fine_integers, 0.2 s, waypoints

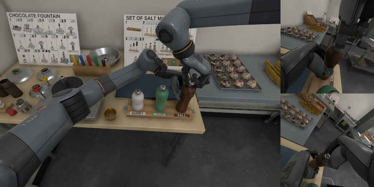R 488 -194 1050, 0 -1 -100, -25 -97 1, 18, tips 14 28 123, 25 61 124, 6 63 124, -13 41 60. L 494 -190 967, -73 -31 -61, -38 92 -1, 38, tips 16 -18 124, 26 -74 125, 6 -71 124, -14 -43 56. Base. Head 0 49. Camera 129 0 1395, 66 0 -75, 0 -100 0
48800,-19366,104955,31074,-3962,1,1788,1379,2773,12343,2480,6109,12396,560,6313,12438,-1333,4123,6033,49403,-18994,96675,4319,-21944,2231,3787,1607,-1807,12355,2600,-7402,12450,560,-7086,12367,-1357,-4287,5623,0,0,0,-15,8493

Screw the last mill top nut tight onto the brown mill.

48822,-19459,104839,31106,-3992,8,2011,1393,2715,12339,2480,6309,12396,560,6513,12438,-1336,4061,6069,49408,-19074,96738,4314,-21935,2277,2319,1740,-3426,12062,2499,-6494,12257,560,-6755,12259,-1339,-4224,5677,3,0,0,-22,8496
